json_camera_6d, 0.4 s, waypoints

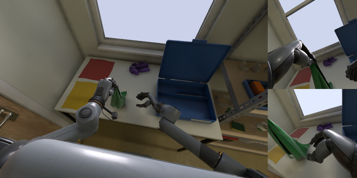R 30 76 717, -82 24 53, 9 -85 53, 36, tips 17 20 123, 26 73 124, 6 73 124, -15 73 121. L -93 -12 583, 30 -7 95, 1 100 7, 0, tips 12 -46 122, 23 -42 122, 6 -56 128, -13 -48 121. Base. Head 10 56. Camera 1558, 0 -56 -83
{"right": {"position": [0.030, 0.076, 0.717], "rotation": [-0.573, -0.475, -0.668, 0.087, -0.846, 0.527], "gripper": 0.036, "thumb": [0.017, 0.020, 0.123], "index": [0.026, 0.073, 0.124], "middle": [0.006, 0.073, 0.124], "ring": [-0.015, 0.073, 0.121]}, "left": {"position": [-0.093, -0.012, 0.583], "rotation": [0.953, 0.015, -0.302, 0.006, 0.998, 0.069], "gripper": 0.000, "thumb": [0.012, -0.046, 0.122], "index": [0.023, -0.042, 0.122], "middle": [0.006, -0.056, 0.128], "ring": [-0.013, -0.048, 0.121]}, "base": [0.000, 0.000, 0.000], "head": [0.173, 0.978]}

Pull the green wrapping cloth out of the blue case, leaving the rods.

{"right": {"position": [0.028, 0.096, 0.719], "rotation": [-0.494, -0.554, -0.670, 0.175, -0.819, 0.547], "gripper": 0.036, "thumb": [0.017, 0.019, 0.123], "index": [0.026, 0.073, 0.124], "middle": [0.006, 0.073, 0.124], "ring": [-0.015, 0.073, 0.121]}, "left": {"position": [-0.093, -0.012, 0.583], "rotation": [0.953, 0.015, -0.302, 0.006, 0.998, 0.070], "gripper": 0.000, "thumb": [0.021, -0.068, 0.112], "index": [0.022, -0.033, 0.117], "middle": [0.006, -0.042, 0.120], "ring": [-0.013, -0.048, 0.121]}, "base": [0.000, 0.000, 0.000], "head": [0.172, 0.978]}
